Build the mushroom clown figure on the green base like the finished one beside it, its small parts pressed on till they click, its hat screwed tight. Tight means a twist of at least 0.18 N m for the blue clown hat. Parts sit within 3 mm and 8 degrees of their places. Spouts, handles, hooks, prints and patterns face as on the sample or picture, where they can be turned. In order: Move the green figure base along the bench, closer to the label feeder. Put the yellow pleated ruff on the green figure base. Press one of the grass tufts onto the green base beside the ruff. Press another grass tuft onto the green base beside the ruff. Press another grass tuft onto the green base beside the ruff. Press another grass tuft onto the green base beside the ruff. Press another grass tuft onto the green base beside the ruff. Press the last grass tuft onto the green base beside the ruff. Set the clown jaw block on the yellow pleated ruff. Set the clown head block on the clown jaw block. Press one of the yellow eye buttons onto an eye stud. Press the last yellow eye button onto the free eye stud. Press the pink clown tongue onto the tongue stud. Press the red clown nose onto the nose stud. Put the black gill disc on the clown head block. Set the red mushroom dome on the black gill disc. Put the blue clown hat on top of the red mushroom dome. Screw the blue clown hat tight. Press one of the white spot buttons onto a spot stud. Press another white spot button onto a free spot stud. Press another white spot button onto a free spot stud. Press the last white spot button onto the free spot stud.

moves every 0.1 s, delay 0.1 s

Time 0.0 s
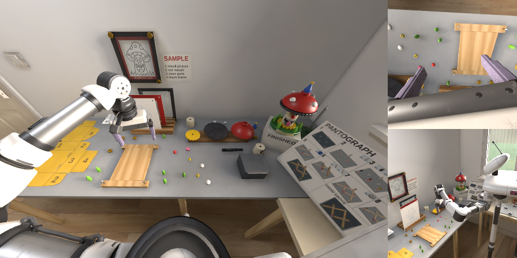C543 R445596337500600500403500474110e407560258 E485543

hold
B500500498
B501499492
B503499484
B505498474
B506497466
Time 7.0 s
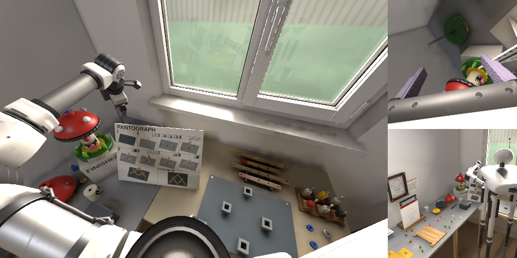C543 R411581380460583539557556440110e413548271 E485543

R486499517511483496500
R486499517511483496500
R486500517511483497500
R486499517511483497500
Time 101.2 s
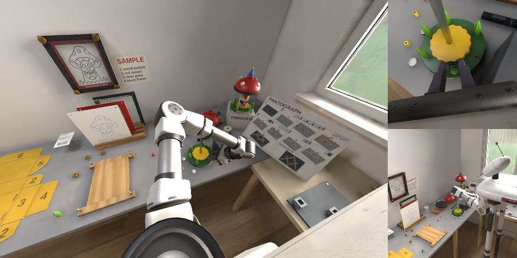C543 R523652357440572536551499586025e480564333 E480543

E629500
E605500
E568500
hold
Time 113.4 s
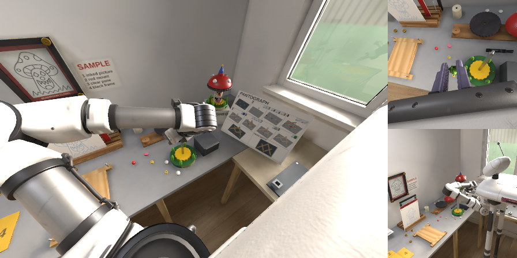C543 R474593342445570545564500577016e422535286 E469543

R546529531500519499500e518524541
R542535528500519499500e512536538
R537542525500518500500e512536534
R529548521501517500500
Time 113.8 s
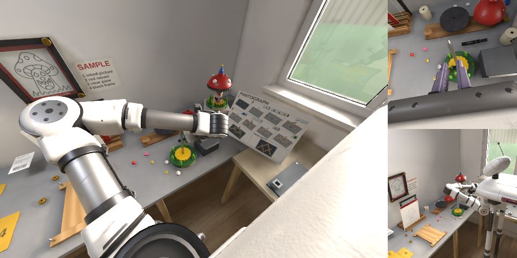C543 R495605355460571558583500556016e431543302 E469543

R522552517501516500500
R513556513500513499500
R506558512500510499500
R499556514500506500500e502522509
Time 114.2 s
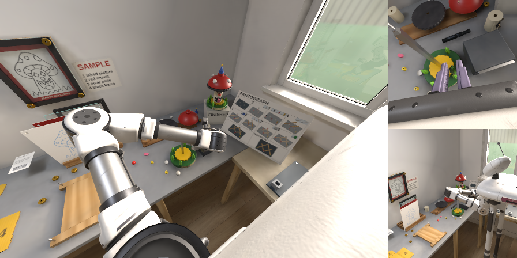C543 R503626362472571565592500539016e434555311 E469543

R494550516500503500500e504518508
R493538514e504516506
R494528510
R497515505
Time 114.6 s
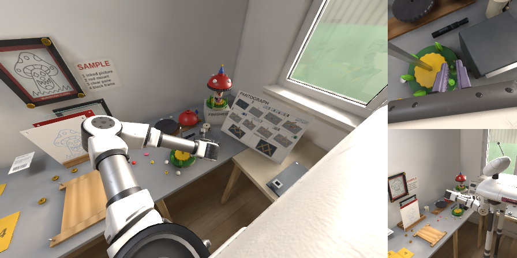C543 R501644367475571566594500535016e435563314 E469543

hold
R500500500
hold
hold
R497501508
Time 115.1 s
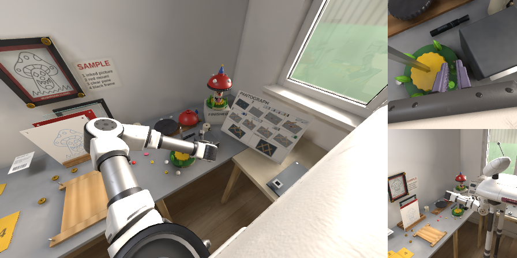C543 R501647368475571566594500535016e435566315 E469543

R494503516
R493505518
R494505515
R496505508
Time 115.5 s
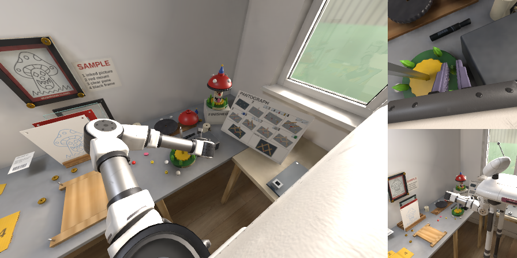C543 R499648374475571566594500535016e435567314 E469543

R499505503
R500507500
R500507500
R500508500500500501500
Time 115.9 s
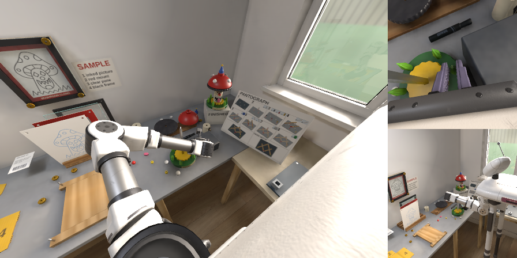C543 R498650375475571566594500535016e435568315 E469543

R500508500e503503503
R500510500e503503503
R499512500e502504502
R499512500
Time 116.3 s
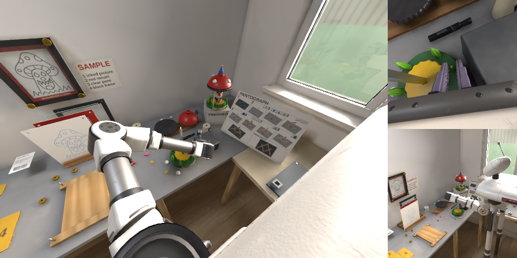C542 R499652375474569567594501535016e436570316 E469543

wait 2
R499505500
R499503500
R499500500
R499498500
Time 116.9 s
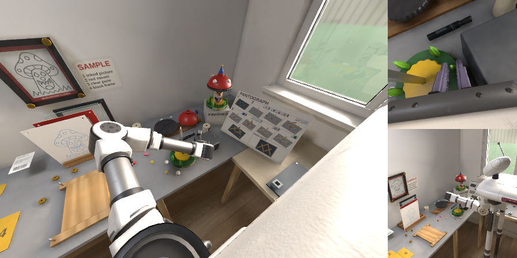C542 R499653375475570567594501535016e436570316 E469543

hold
hold
R500498500500500500510
R500498500500500500509
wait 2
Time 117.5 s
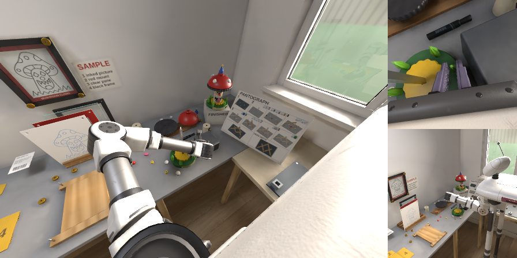C543 R499653375475571566594500535016e436570315 E469543

hold
hold
hold
hold
R500500500
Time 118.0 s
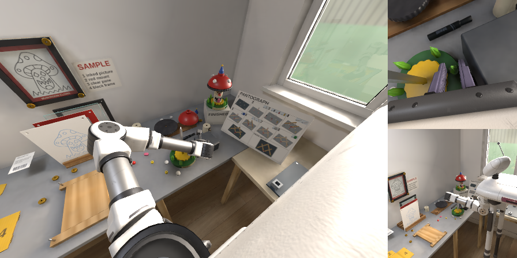C543 R498653375475571566594500535025e436569315 E469543

R500499499
R501492496
R503483492
R505473488
R506468486e499478495
